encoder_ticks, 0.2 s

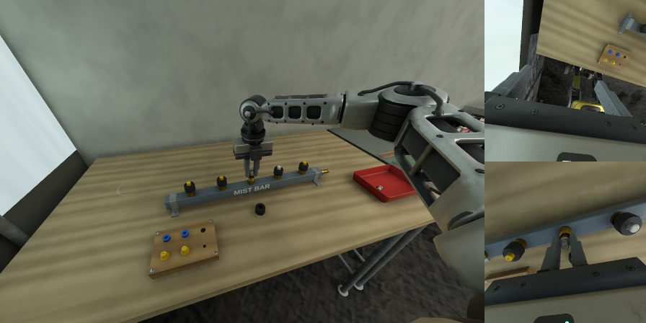R joints 102 39 -106 85 -80 83 -128, 507 -204 84, 0 0 -100, -12 -99 0, 17. L joints -17 137 43 86 135 -105 28, 380 299 373, 0 0 -100, 0 -100 0, 110. Torso joints 376. Base. Head -20 34. Camera 123 -31 417, 77 -28 -57, -34 -94 0
3208,2486,847,3020,1138,2989,592,17,1852,3606,2535,3032,3584,848,2368,110,376,0,0,2048,1819,2440

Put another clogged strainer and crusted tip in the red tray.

3231,2486,859,3015,1154,3018,605,11,1851,3606,2535,3031,3584,848,2368,110,376,0,0,2048,1819,2440
